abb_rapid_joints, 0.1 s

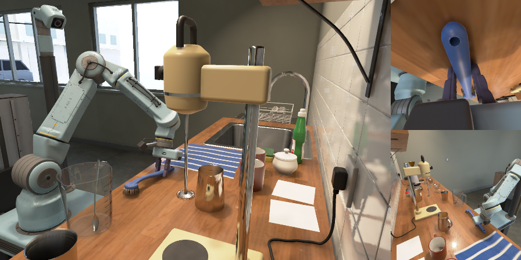R joints 99 -31 124 114 -10 68 -78, 395 211 15, 0 -35 -94, 99 -13 4, 24. Torso joints 430. Camera 829 -517 396, -36 90 -26, 92 38 2
MoveAbsJ [99.0,-30.7,124.4,114.4,-10.2,67.5,-78.4], vmax, fine, tool0;
g_MoveTo 24.0;
Set_torso [429.8];

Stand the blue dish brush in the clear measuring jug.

MoveAbsJ [98.0,-29.4,123.1,113.7,-11.4,68.8,-78.0], vmax, fine, tool0;
g_MoveTo 0.0;
